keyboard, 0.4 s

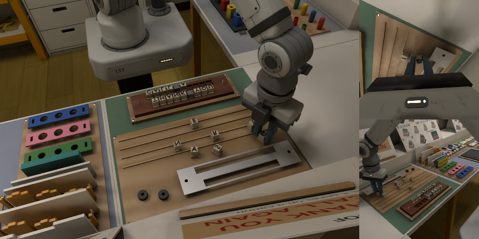R 161 520 399, 0 100 0, 69 0 -72, 20. Camera 1349, -5 75 66, 100 6 0

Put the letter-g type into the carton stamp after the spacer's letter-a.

> x20
